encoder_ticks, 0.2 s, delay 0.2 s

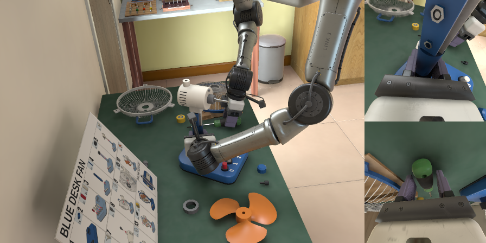R joints -34 9 -36 105 -28 -70 78, 114 -107 27, 19 -15 -97, 57 82 -2, 47. L joints 24 14 -64 60 -66 72 -115, 322 -29 93, -52 -81 -26, -84 54 0, 34. Torso joints 569. Base. Camera 898 770 812, -45 -70 -55, -80 59 -9
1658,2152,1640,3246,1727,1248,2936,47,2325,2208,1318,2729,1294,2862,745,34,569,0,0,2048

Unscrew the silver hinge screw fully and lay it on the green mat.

1626,2176,1593,3341,1631,1257,2947,19,2325,2209,1318,2733,1294,2861,746,0,568,0,0,2048
